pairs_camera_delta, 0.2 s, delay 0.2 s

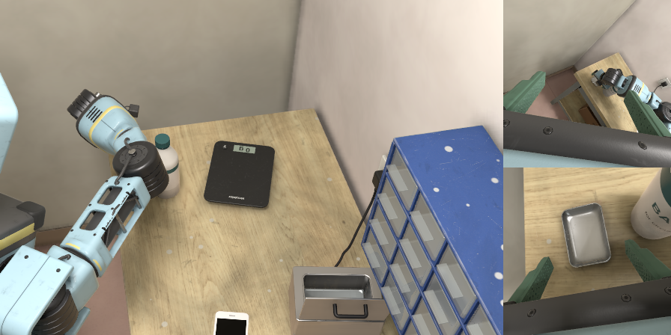R -308 -50 1689, 42 45 79, 38 70 -60, 100. L -737 -259 1306, 63 -6 77, 77 16 -62, 110. Camera 1296, 5 -67 -74

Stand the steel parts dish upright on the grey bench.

R: position x=-18 y=-26 z=-42 rotation rx=-0.2 ry=+0.1 rz=-0.1 | L: position x=+0 y=+0 z=+0
